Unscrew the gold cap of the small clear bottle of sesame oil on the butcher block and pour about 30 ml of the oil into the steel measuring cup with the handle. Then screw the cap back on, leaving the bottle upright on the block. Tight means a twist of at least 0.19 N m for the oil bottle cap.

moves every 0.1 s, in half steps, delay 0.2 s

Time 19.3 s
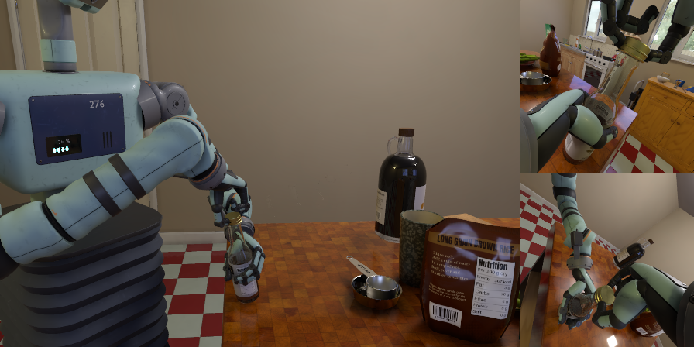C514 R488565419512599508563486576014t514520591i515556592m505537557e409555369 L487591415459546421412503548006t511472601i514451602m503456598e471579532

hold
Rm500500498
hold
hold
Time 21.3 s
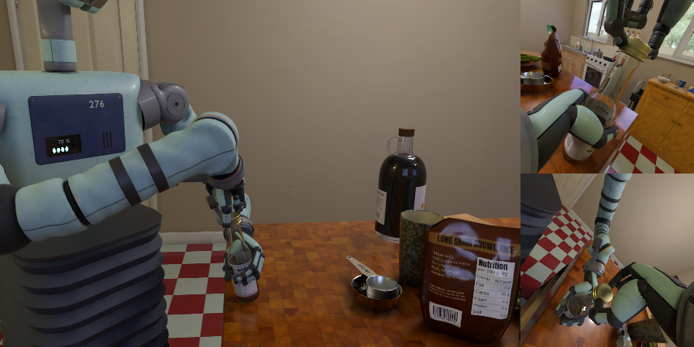C514 R488565419512599508516490598013t519521592i514556592m505538553e417544369 L487591415460546421412503547005t512472601i515452601m503456598e470580532

R496498500496468498500
R496498500496480498500
Rt495524486i505475483
hold
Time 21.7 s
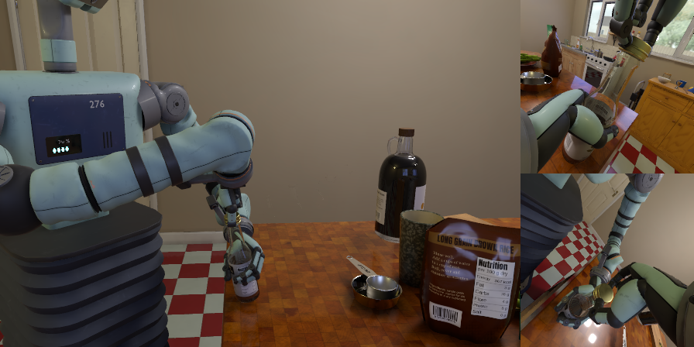C514 R488565419512599509491492599013t519521591i514557592m505538553e420538371 L487591415460546421411503546005t512472601i515452601m503457597e469580532

hold
R498498500498484498500
R496500500496470498500 Lt503472487m501503498
R496500500496466496500
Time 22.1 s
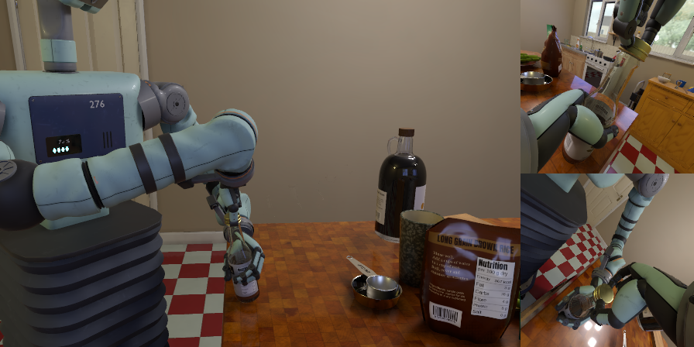C514 R488565419512599508488493599013t516521592i515557593m505538553e421537371 L487591415460546421412503547004t512472601i515452601m503457597e470580532

R496500498496466496500
R498500498496468498500 Li502513496m500505497
R498500498496470498500
R498500500496480498500
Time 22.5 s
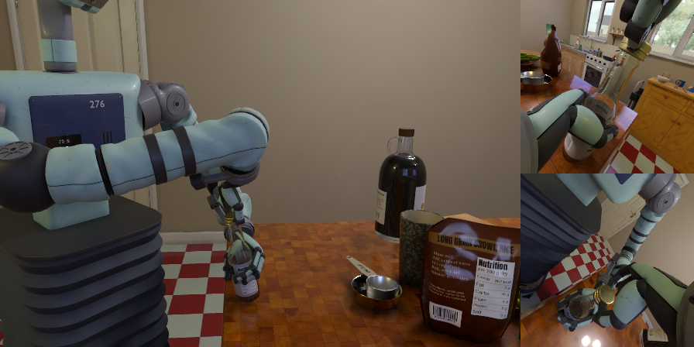C514 R487565419512599509465496594013t512522591i515557593m505538553e425531373 L487591415459546421412502547004t512472601i515452601m504457597e470579532

hold
hold
Li500513496m500504498
Rt502518490i503479487
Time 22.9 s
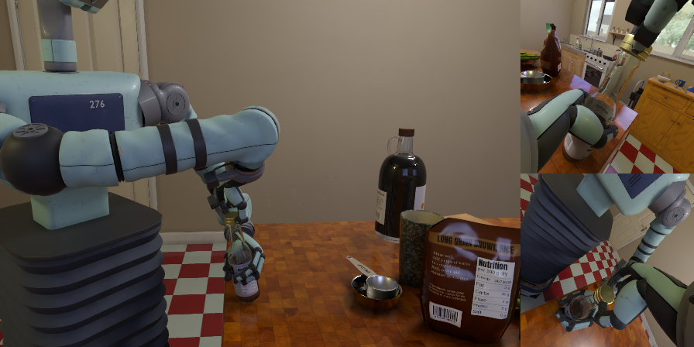C514 R487565419511599509452498587013t512522591i515557593m505538553e427527376 L487591415459546421412502547004t512472601i517452602m504457597e470579532

Rt501507497i501492497
Rt500499500i500500501
Rt500498500i500501500
Rt499498500i500502500
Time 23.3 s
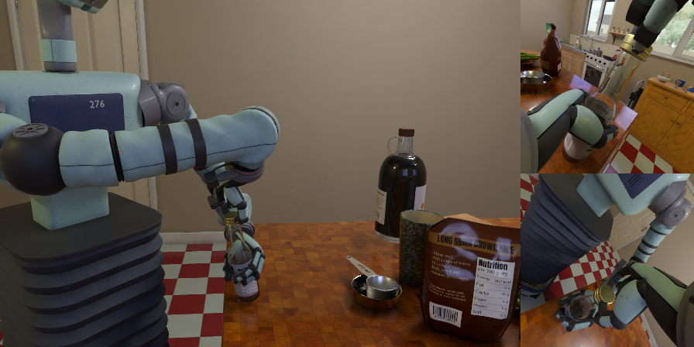C514 R487565419511599508451498587013t512522591i515557593m505538553e427527376 L487591415459545421412502547005t512472601i517451602m504457597e471579532

R498498498t499497500i500502500
Rt499494500i499506499m500500501
Rt499490500i498511498m500499505
Rt500487504i498514503m500498506
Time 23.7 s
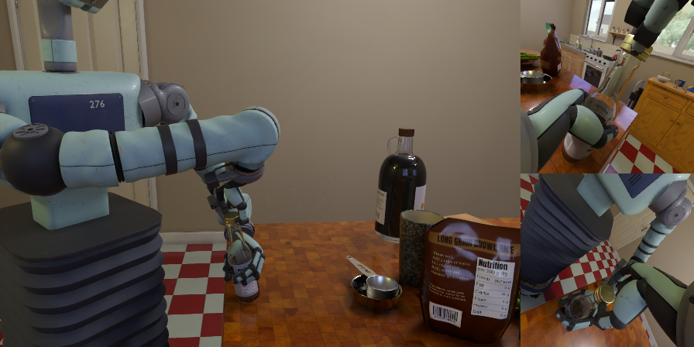C514 R487565419512599508452498588017t512519591i515560593m505538553e427527376 L487591415459546421412502547005t512472601i517451602m504457597e470579532

Rt501491504i498509504m500499506
Ri499504503m500500505
hold
hold
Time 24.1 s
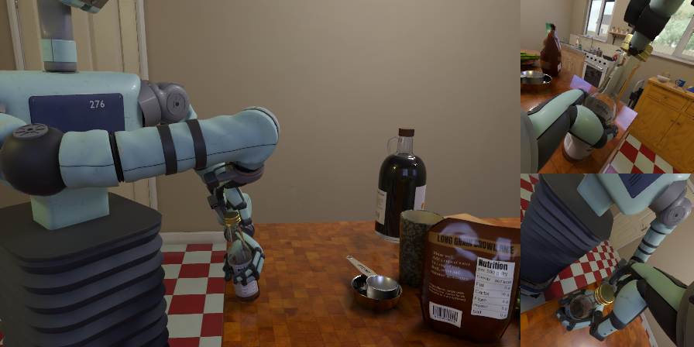C514 R487565419512599508452498588036t511507594i513574595m505536559e427527376 L487591415459546421412502547005t512472601i517451602m504457597e470579532

Rm500500501
R498496500
R496486500
R494472498
R494458498
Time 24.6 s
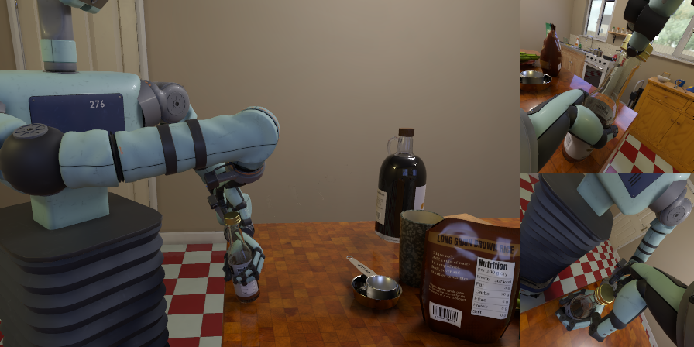C514 R487565419512599508452498588037t512505595i513574596m505536562e427526376 L487591415459546421412502547005t512472601i517451602m504457597e470579532

R494450498
R494466498
hold
hold
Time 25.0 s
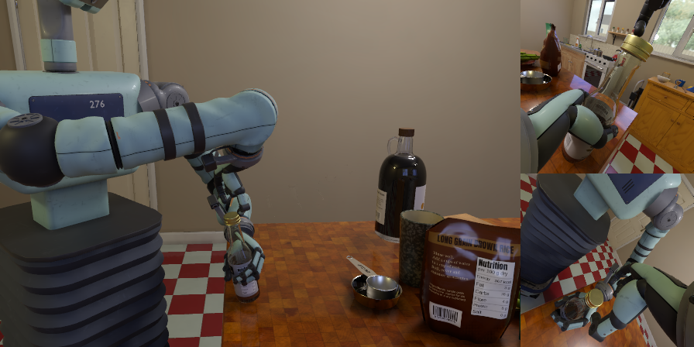C514 R487556419512599508452499588037t512505595i513574596m505536562e427522374 L487591415459546421412502547005t512472601i517451602m504457597e470579532

R498498500
hold
Rt501499502i500502503m500500504
Rt501494506i502507507m499502518
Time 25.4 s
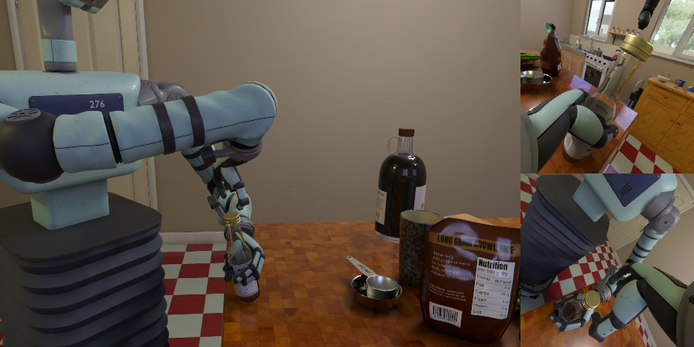C514 R486556419512599508452498588037t512505595i513574596m505536562e427522374 L487591415459546421412502547005t512472601i517451602m504457597e470579532

Rt503488508i504512508m498519536
Rt501488506i505512505m498547537
Rt500491502i504506501m499546524
Rt499496500i502502500m500532508
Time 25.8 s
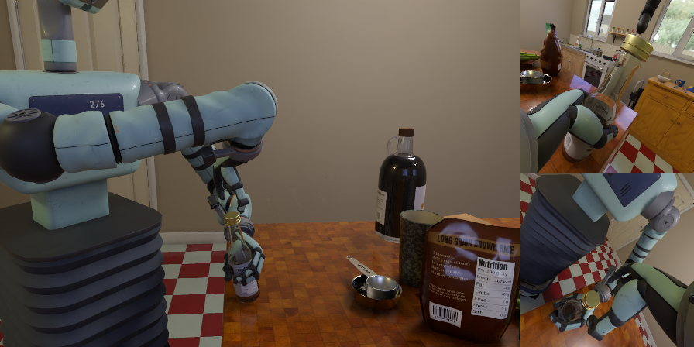C514 R486556419512599508452498588049t514499601i514583603m504539582e427522374 L487591415459546421412502547005t512472601i517451602m504457597e470579532

Rt499498499m500516500
Rm500508499
R496498500500502500500t499502501i500497501m500498499
R496496498502514500500t500508501i500490501m500490500
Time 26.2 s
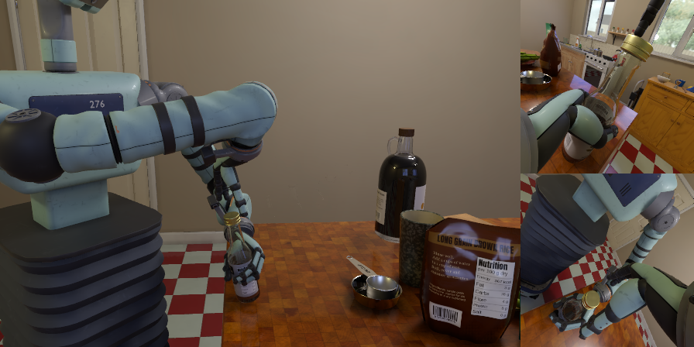C514 R486556419512599508452498588081t513490604i518588605m503585606e427522374 L487591415459546421412502547005t512472601i517451602m504457597e470579532

R494492496504524500500t500513501i500488501m500488500e485528483
R494492496504524502500t500514501i500489500m500488500e485528487
R496496498502520502500t500512500i500490500m500490500
R498498500502516502500t500511500i500494500m500496499 Lt503473488i500514495
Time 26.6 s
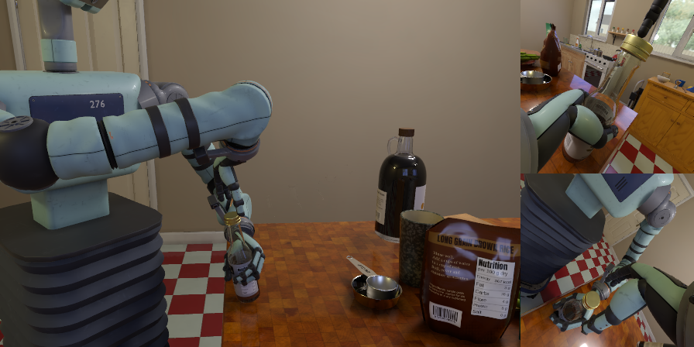C514 R486556419512599508460497592069t513497604i518579606m503579605e425525372 L487591415459546421412502547005t512472601i517451602m504457598e470579532

R498498502502516502500t500501500i500500499m500499500
R498498500502516502500t500501500i500501500m500499500
R498498500502516500500t501516498i500490499m500493499
Rt500501500i500497500m500498500
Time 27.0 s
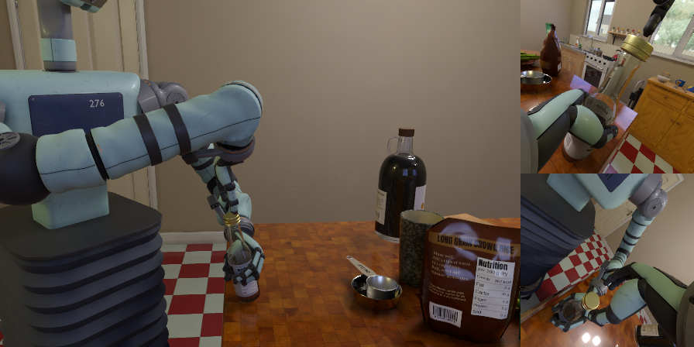C514 R486555419512599508474495596049t513510605i518571605m503571605e423529370 L487591415459546421412502547005t512472601i517451602m504457598e470579532

hold
Rt499492500i500504500
hold
hold
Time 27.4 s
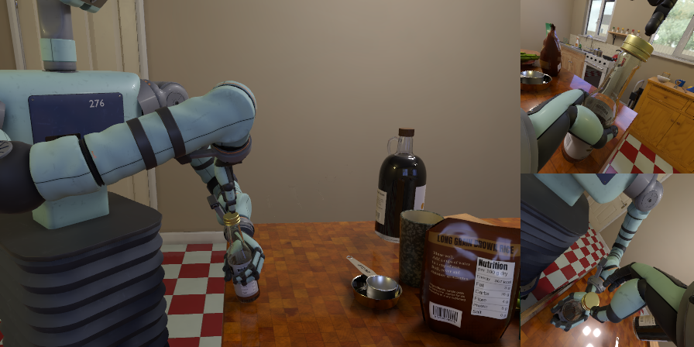C514 R486555418512599508481494598042t513513605i518568605m503568605e422531369 L487591415459546421412502547005t512472601i517451602m504457597e470579532

hold
R496516500502500498500t500506500i500495500m500495500
R496534502504500496500
R498532500504500496500i500495500m500495500
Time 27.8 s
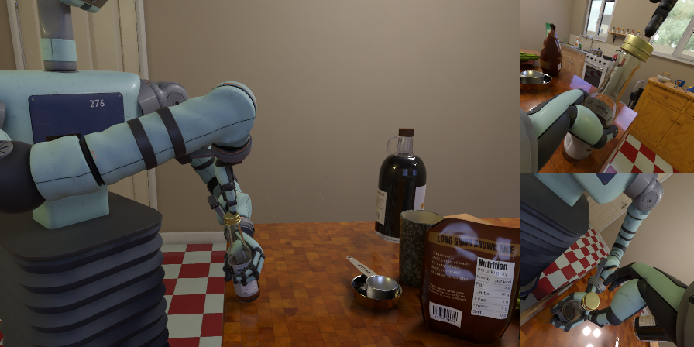C514 R486556419512599508480494598048t513509604i518570605m503569605e422531369 L487591415459546421412502547005t512472601i517451602m504457598e470579532

R498520500t500504500i500495500m500495500
R498508500500500498500t500504500i500495500m500495500
Ri500495500m500495500
Rt500504500i500495500m500495500
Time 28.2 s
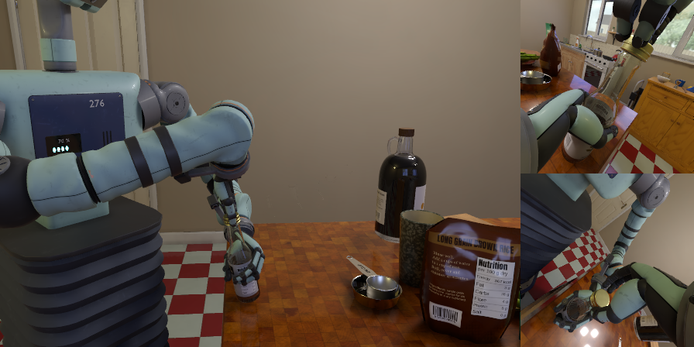C514 R486562419515598510480493598036t513515604i518564605m503563605e420536369 L487591415459546421412502547005t512472601i517451602m504457597e470579532

Rt500504500i500496500m500495500
Rt500504500i500495500m500495500
Rt500499500i500498500m500495500
Rt500504499i500498499m500499499
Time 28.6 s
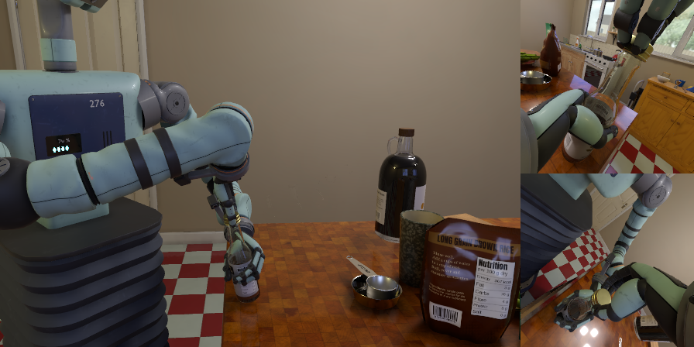C514 R486563419515598510480493598025t513519605i518558605m503557605e420536369 L487591415459546421412502547005t512472601i517451602m504457598e470579532

Rt501513497i500493498m500497498
Rt502522494i499489497m500495498
Rt502522493i499488496m500494497
Ri499486496m501492498
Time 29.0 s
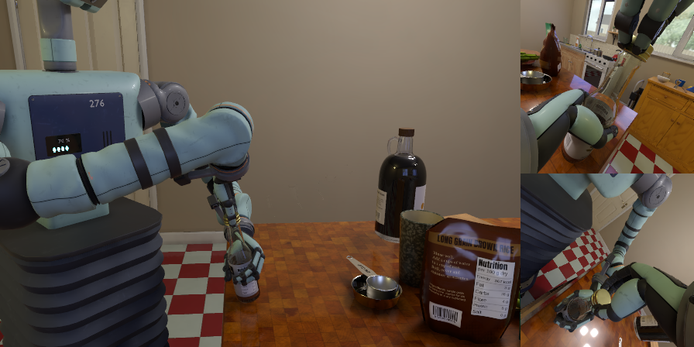C514 R486563419515598510480493598024t513520604i518556605m503555605e420536369 L487591415459546421412502547005t512472601i517451602m504457597e470579532

Rm501492497
hold
hold
R498498500494458494500
